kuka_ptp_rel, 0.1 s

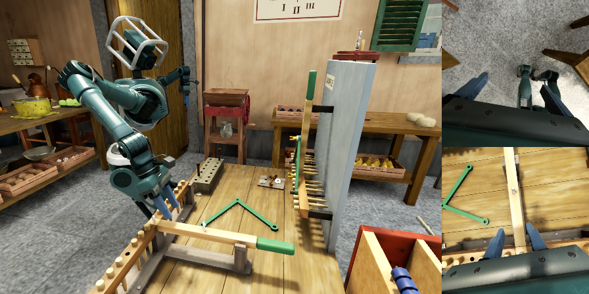R joints 51 139 -96 100 -46 31 144, 106 -698 162, 38 -23 -89, -43 -90 5, 45. L joints 92 74 -66 133 110 -109 63, 298 280 278, 0 0 -100, 0 -100 0, 110. Torso joints 337. Base. Camera 93 -1266 571, 26 89 -37, 96 -28 -1

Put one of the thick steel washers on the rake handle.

R: PTP_REL {A1 2.86, A2 0.02, A3 -0.14, A4 0.01, A5 -3.88, A6 1.50, A7 2.46}
L: PTP_REL {A1 -0.22, A2 0.13, A3 -0.12, A4 0.14, A5 -0.25, A6 0.23, A7 -0.09}
SET_torso({t1 1.6})
